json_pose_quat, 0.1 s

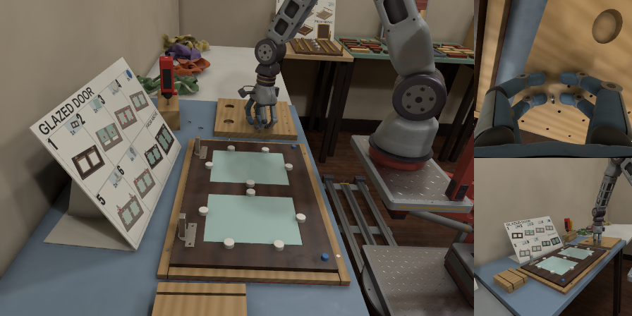R 698 -167 839, 6 3 -100, 45 -89 0, 18, tips 18 -17 130, 18 17 130, -18 17 130, -18 -17 131. Base. Camera 800 875 1356, -3 -85 -53, -100 0 5
{"arm": {"position": [0.698, -0.167, 0.839], "rotation": [0.007, -0.972, -0.233, -0.032], "gripper": 0.018, "thumb": [0.018, -0.017, 0.130], "index": [0.018, 0.017, 0.130], "middle": [-0.018, 0.017, 0.130], "ring": [-0.018, -0.017, 0.131]}, "base": [0.000, 0.000, 0.000]}

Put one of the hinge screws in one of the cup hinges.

{"arm": {"gripper": 0.009, "thumb": [0.018, -0.012, 0.130], "index": [0.018, 0.012, 0.130], "middle": [-0.018, 0.012, 0.130], "ring": [-0.018, -0.013, 0.131]}}
